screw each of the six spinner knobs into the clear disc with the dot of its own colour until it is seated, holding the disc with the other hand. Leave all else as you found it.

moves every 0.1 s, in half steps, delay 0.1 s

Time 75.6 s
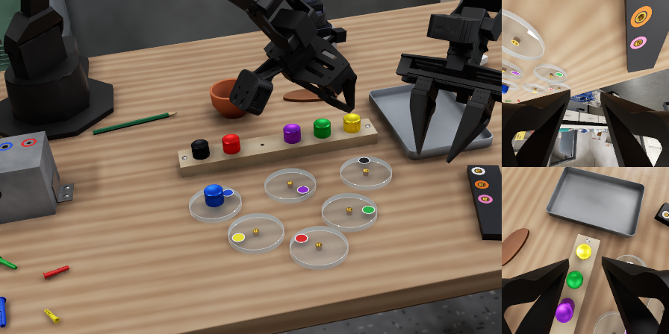C535 R524620453544587525556496417040 L550618413459570442586507449036

hold
hold
hold
R512500493500500497500
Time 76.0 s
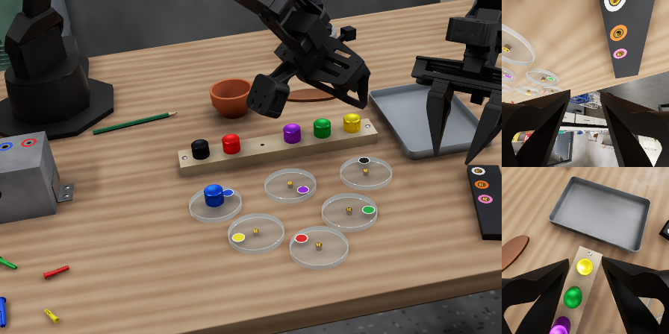C535 R528620455545585527559494420040 L554619413461571442587508451036

R510520490503500500500
R508532488503500503500
R508528488503502503500
R510512487
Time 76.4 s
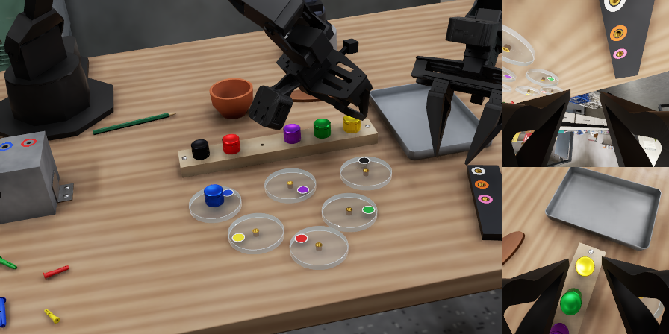C535 R528626455543586529560498420040 L554619413461571442587508451036

hold
hold
hold
R511480488498502494460 L501456492
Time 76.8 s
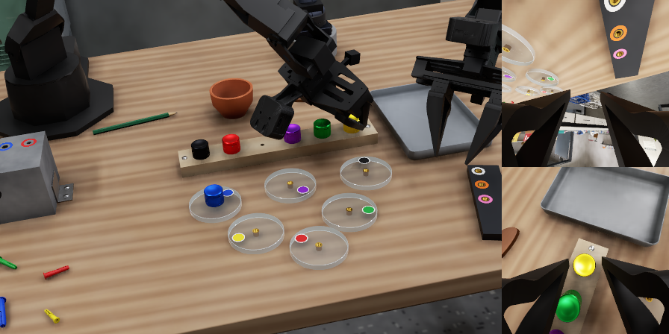C535 R527629455541586530560499420040 L554619413461571442587508451036

hold
hold
hold
hold
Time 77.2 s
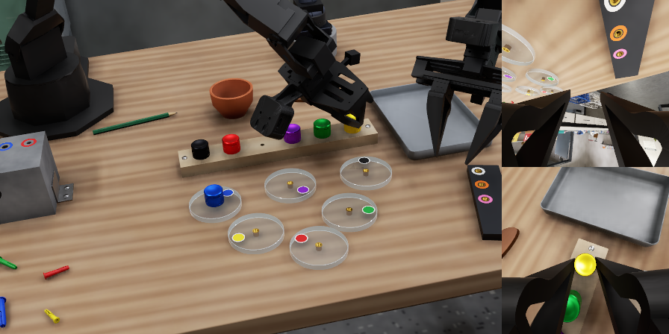C535 R528629455541586530560500420023 L554619413461571442587508451036

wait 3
R505456488495500491500 L473468489493502504500
R496432480493500488500 L443480487494506505500
R477422449493498488500 L409488484494510505500
R452422413491498489500 L385498489494516505500
R426450382495500497500 L375494489492516506500
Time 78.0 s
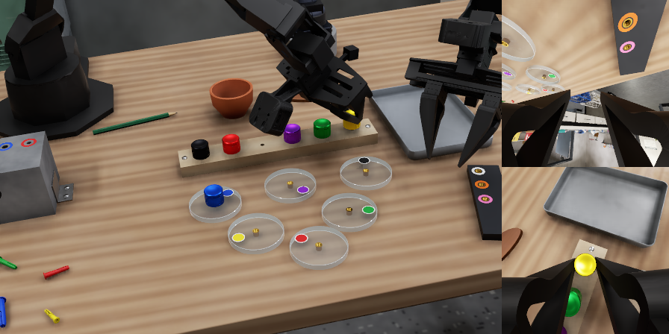C535 R526625453542585530561497421023 L548620412459571442586508449036

R411474369498500501500 L373490487491516508500
R408480371498500501500 L375486483491516508500
R410480375499498498500 L375486483490514510500
R410484375499498498500 L377484482489514512500
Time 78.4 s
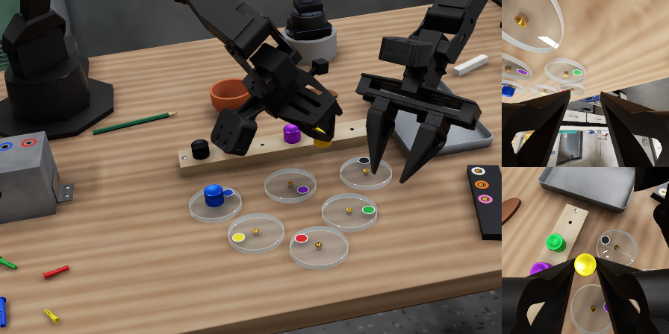C535 R513623437540586530562499421023 L532622411454569444582508443036

R410482375499496498500 L378484484486514511500
R412482373497496497500 L379484485486512511500
R416482375496494495500 L381482487485512513500
R429484388495488494500 L389480488486510514500
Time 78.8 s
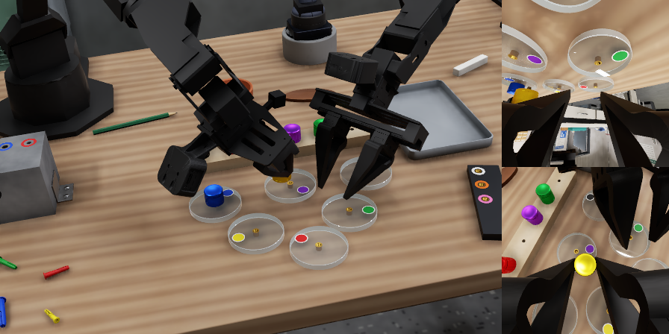C535 R497623417539586532564500423023 L513625408447565445577509437036

R448486405495478494500 L400476489486510514500
R486490445495468494500 L419472489486508514500
R519492479495462494500 L436470491487506513500
R531492500495470494500 L455466493
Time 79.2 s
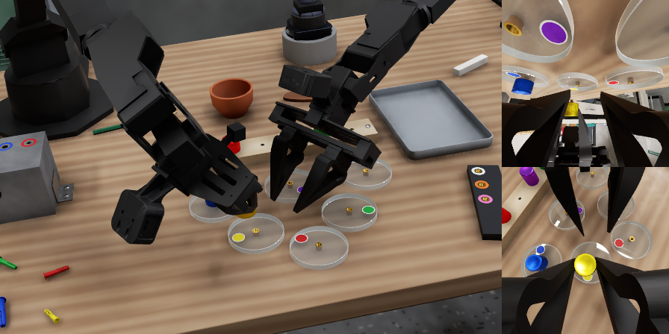C535 R488624404537586535570499429023 L501627407442560445574509433036

R531488506
hold
hold
R502492493497500497500 L489470496
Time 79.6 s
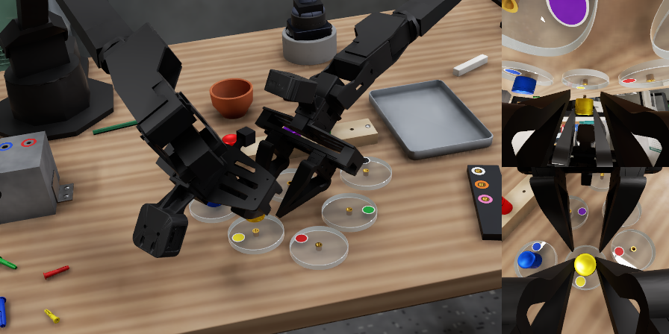C535 R491625405534585540579498438023 L497628406441558444573509432036

R499502493 L492478494
R498510494 L492488494495502504500
R498512494499502498500 L495496494
L496502495496500501500
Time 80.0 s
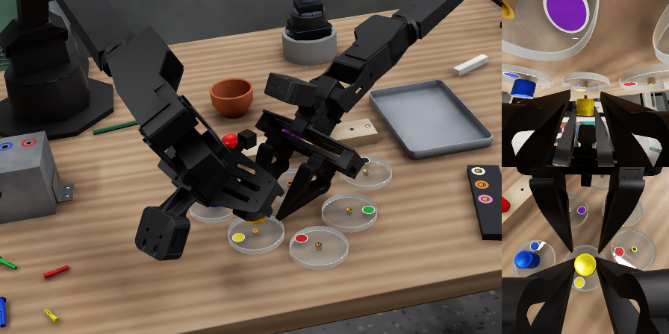C535 R491627405534585540579498439023 L497629407440558445573509432036

R498498494 L498498494496500501500
L499496496498500501500
L499496498
hold
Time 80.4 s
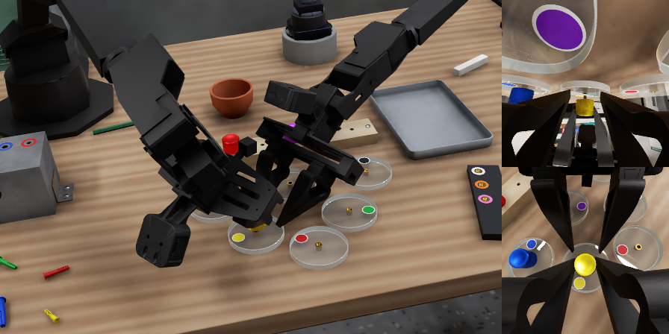C535 R491629405533585540579498438023 L496632406440558444572509431036

hold
R498492494 L500496500
R498494494
R496500495
R496502495
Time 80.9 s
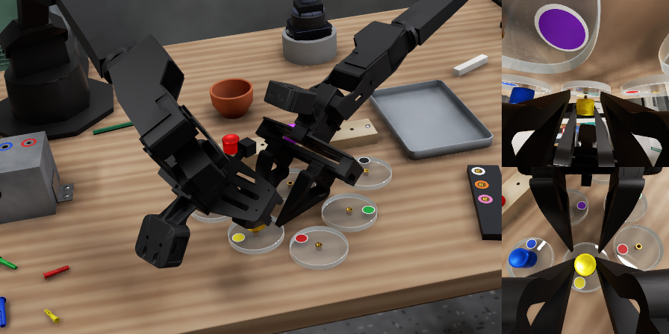C535 R491629405533585540578498438023 L496632406440558444572509431036

hold
hold
R502476496482502510500
R503458495470502520500
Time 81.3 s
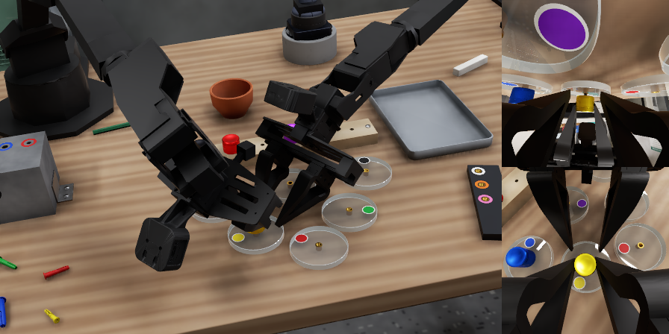C535 R491630405534585540578498438023 L496632406440558444572509431036

R503454495467502519500
hold
hold
hold
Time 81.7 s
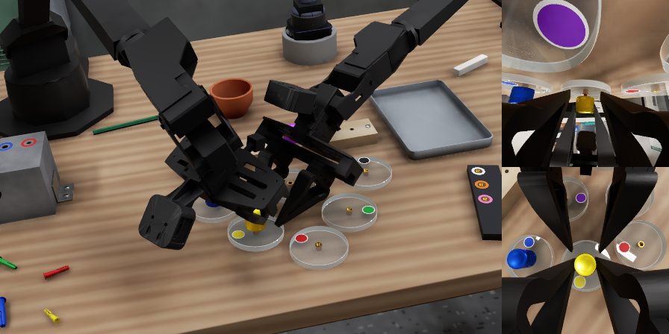C535 R491629406524592530578500438023 L496631406440557444572509431036

R504470489500500490500
R504480486507498484500
R503486485515498477500
R504488483517500476500
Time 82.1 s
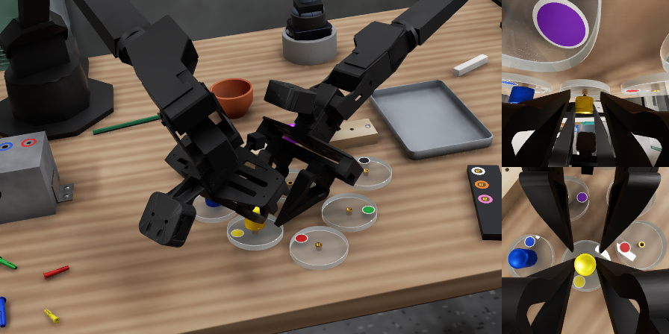C535 R491629406525592531579499438023 L496631406440557444572509431036

R504486486510502481500
hold
R505484488
R505484488498500494500
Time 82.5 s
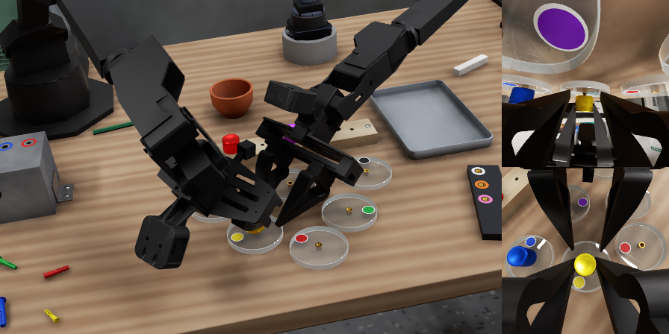C535 R491630405533586539579498438023 L496632406440557444572509431036

hold
hold
R504476489495532497500
R502468490495564497500
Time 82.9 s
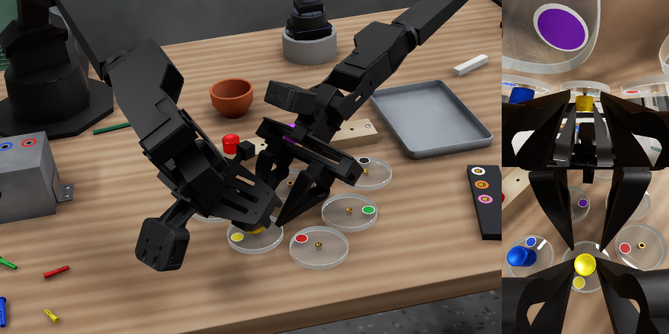C535 R491630405533585540579498439023 L496632406440557444572509431036

R505468493495590497500
R506468495495596497500
R506470495496598495500
R505472496496596495500
